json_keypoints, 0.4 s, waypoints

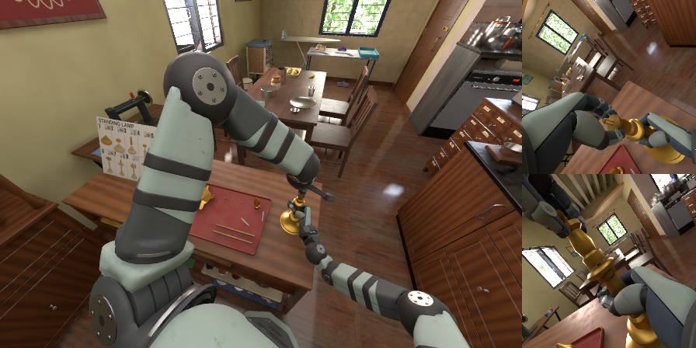R 525 162 957, 17 99 -2, 99 -17 2, 0, tips 13 39 102, 18 42 105, 4 36 103, -10 38 102. L 517 128 1065, -1 1 -100, -98 -17 1, 20, tips 13 -23 104, 20 -57 105, 6 -56 105, -9 -34 50. Base. Head 33 46. Camera 123 44 1548, 58 37 -72, 54 -84 0
{"right": {"points": [504.3, 43.8, 959.4, 514.7, 163.7, 956.7, 534.4, 160.3, 957.0], "thumb": [13.1, 39.0, 102.0], "index": [18.4, 41.9, 105.1], "middle": [4.0, 36.3, 102.5], "ring": [-10.2, 38.4, 102.4]}, "left": {"points": [518.0, 126.1, 1185.1, 497.0, 124.3, 1065.3, 536.7, 131.3, 1065.0], "thumb": [13.4, -23.2, 104.4], "index": [20.3, -56.6, 105.2], "middle": [5.6, -55.5, 104.9], "ring": [-8.8, -34.2, 50.5]}, "base": [0.0, 0.0, 0.000], "head": [0.570, 0.803]}

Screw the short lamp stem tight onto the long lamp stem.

{"right": {"points": [504.0, 43.8, 957.5, 514.7, 163.7, 954.7, 534.4, 160.3, 955.0], "thumb": [19.0, 49.9, 97.1], "index": [16.0, 24.8, 96.3], "middle": [4.1, 35.1, 101.7], "ring": [-10.2, 38.3, 102.4]}, "left": {"points": [517.5, 126.3, 1183.1, 508.3, 134.6, 1063.3, 525.3, 121.1, 1063.0], "thumb": [14.2, -39.4, 99.4], "index": [18.2, -47.5, 102.1], "middle": [4.6, -46.9, 101.9], "ring": [-8.8, -35.5, 48.0]}, "base": [-0.1, -0.3, 0.000]}
